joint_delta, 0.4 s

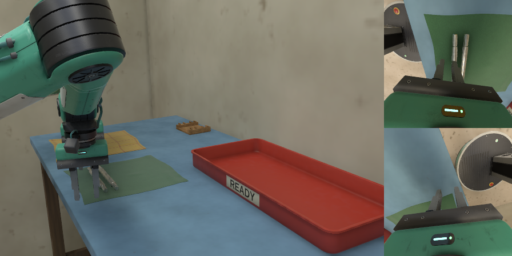R joints 119 34 -117 136 100 -66 7, 368 -117 40, 0 0 -100, -100 4 0, 32. L joints 94 32 -91 133 93 -89 9, 375 77 45, 1 0 -100, 100 -3 1, 19. Torso joints 477. Base. Camera 367 -976 397, 28 93 -25, 95 -30 -3

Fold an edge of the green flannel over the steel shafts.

B490487596
